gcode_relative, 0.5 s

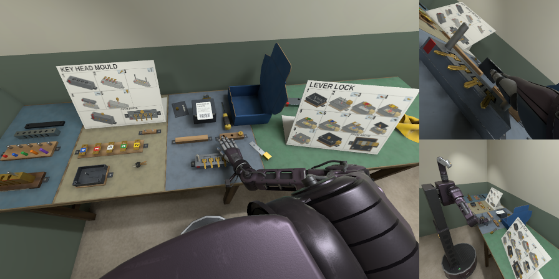R 392 -217 6, 45 0 -89, 89 1 45, 25, tips 47 87 63, 23 120 81, 4 129 86, -14 119 86, -33 104 71. Base. Head -21 58. Camera 111 -26 677, 50 -19 -85, -36 -93 0

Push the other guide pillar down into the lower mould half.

G91 G1 X10.2 Y44.1 Z57.8 A0.0 B0.0 C0.0 S25.1
